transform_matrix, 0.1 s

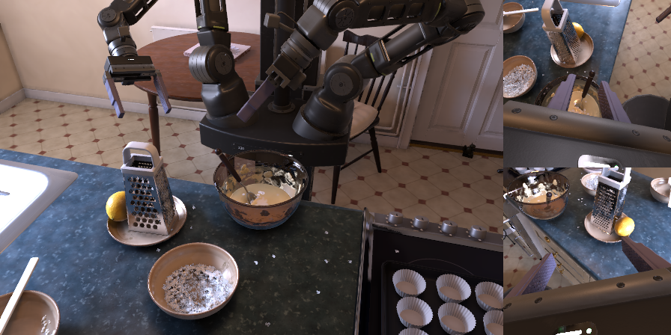R 360 -266 1075, 60 55 -58, 76 -61 21, 110. L 422 13 1139, 29 -59 -76, -95 -12 -27, 39. Camera 1160 229 1551, -78 -22 -59, -27 96 0
right matrix: 0.237 0.761 0.604 0.360 0.564 -0.614 0.552 -0.266 0.791 0.210 -0.575 1.075; gripper: 0.110
left matrix: -0.067 -0.954 0.292 0.422 -0.801 -0.123 -0.585 0.013 0.594 -0.273 -0.756 1.139; gripper: 0.039

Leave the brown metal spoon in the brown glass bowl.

right matrix: 0.238 0.760 0.605 0.360 0.565 -0.615 0.551 -0.266 0.790 0.211 -0.575 1.075
left matrix: -0.067 -0.955 0.288 0.418 -0.802 -0.120 -0.586 0.021 0.594 -0.270 -0.758 1.162; gripper: 0.049
